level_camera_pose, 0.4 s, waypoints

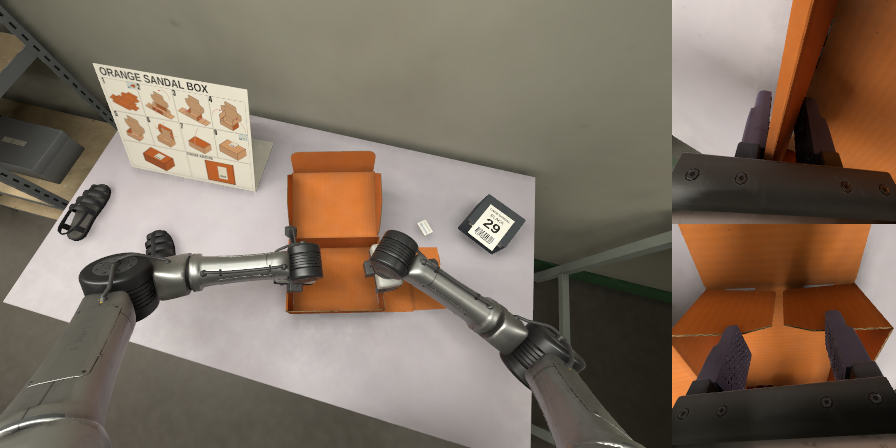R 110 708 145, -1 100 0, 16 0 -99, 69. L -125 761 143, -34 94 0, 94 34 2, 25. Base. Head 0 69. Camera 804, 0 93 36, 100 0 0
R528677286499600500516500401069 L469690286466594500594534502025 B500500500 E500500

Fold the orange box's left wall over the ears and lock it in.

R528679286499600499516500401071 L469691285465594500594535502015 E499500
